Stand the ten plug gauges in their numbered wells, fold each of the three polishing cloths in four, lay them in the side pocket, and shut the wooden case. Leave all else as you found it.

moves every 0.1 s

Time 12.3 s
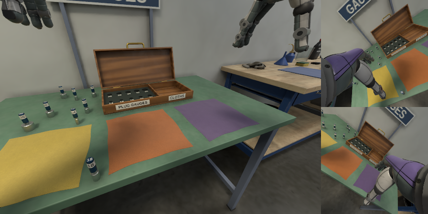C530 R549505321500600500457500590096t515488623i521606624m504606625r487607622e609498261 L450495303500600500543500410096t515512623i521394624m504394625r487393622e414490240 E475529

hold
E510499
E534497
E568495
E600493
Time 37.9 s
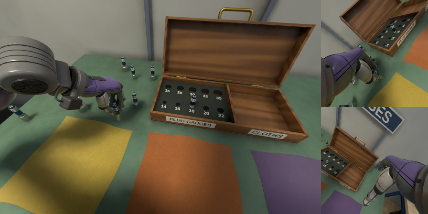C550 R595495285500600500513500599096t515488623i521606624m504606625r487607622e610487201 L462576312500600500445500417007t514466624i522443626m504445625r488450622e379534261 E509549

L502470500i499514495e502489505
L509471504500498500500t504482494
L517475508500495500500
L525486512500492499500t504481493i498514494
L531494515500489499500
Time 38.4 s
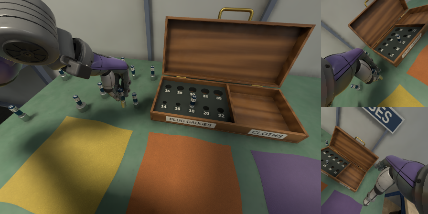C550 R595495285500600500514500599096t515488623i521606624m504606625r487607622e610487201 L470564316501600500452501412007t514466624i522444626m504445625r488450622e385530271 E509549

L534499515500488499500
L534500515501488500500
L533500515501488500500e537498533
L533500515501488499500
L533500515501488499500
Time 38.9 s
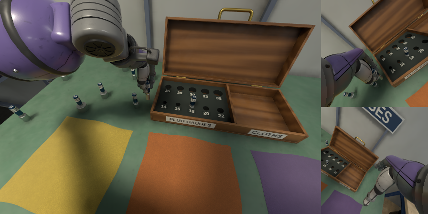C550 R595495285500600500513500599096t515488623i521606624m504606625r487607622e610488201 L488564324502600501474502404007t514466624i522443626m504445625r488450622e404531290 E509549

L533501514501488499500t504482494i498516494
L528506513501490499500
L523513510500493500500
L514517506500496500500
L506517502
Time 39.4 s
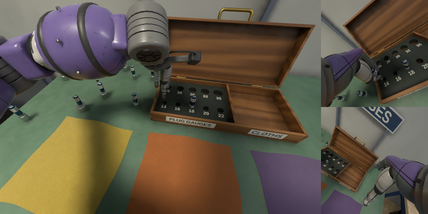C550 R595496285500600500514500599096t515488623i521606624m504606625r487607622e610488201 L500570330502600502487502401007t514466624i522444626m504445625r488450622e420534299 E509549

L501514500
L500510500e497503499
Le499498500
Lt505482493i498516493m500505498
hold
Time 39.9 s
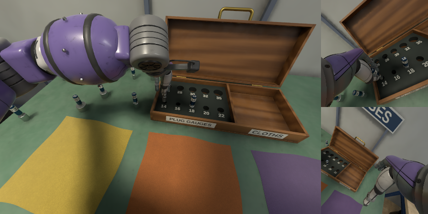C550 R595495285500600500514500599096t515488623i521606624m504606625r487607622e610487201 L500573330502600502487502401006t514466624i523444626m504446625r488450622e420535299 E509549

hold
L500500500
L501502501
L502503502
L501504502
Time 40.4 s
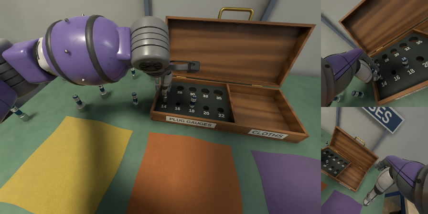C550 R595495285500600500513500599096t515488623i521606624m504606625r487607622e610487201 L501574330502600502487502401006t514466624i524444626m504446625r488450622e421535299 E509549

L500504501t506482494i496517493m501503499
L500505500
L500505500
L500505500
L500505500
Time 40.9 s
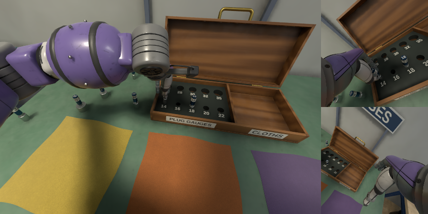C550 R595495285500600500513500599096t515488623i521606624m504606625r487607622e610487201 L500576330502600502487502401006t516466624i521443626m504447625r488450622e420536299 E509549

L500506500
L500506500
L500505500t503482494i499517493m500501500
L500504500
L500505500t502482494i498518492m500501499
